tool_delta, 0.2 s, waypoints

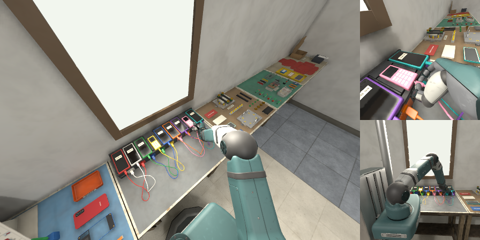R 108 765 564, -59 70 40, 69 18 70, 0, tips 19 36 107, 19 56 108, 6 46 62. Base. Head 52 50. Camera 826, 0 77 64, 100 0 0

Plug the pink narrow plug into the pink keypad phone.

R504501505500500499500t504525483i506477482m500500500 B500500500
